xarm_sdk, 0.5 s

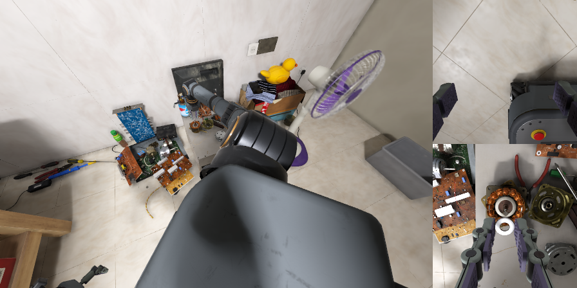R 468 -628 142, 12 -11 -99, -68 -73 0, 23. L 423 216 92, 0 0 -100, 0 -100 0, 106. Camera 81 -68 787, 22 -53 -82, -92 -39 0
right.set_servo_cartesian([467.9, -628.1, 142.1, -180.0, -9.1, -42.9])
right.set_gripper_position(185)
left.set_servo_cartesian([422.7, 216.1, 92.1, -179.9, 0.1, 0.0])
left.set_gripper_position(850)

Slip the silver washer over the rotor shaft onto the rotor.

right.set_servo_cartesian([473.1, -636.0, 142.0, -180.1, -10.2, -45.0])
right.set_gripper_position(165)
left.set_servo_cartesian([422.7, 216.2, 92.0, -179.9, 0.1, 0.0])
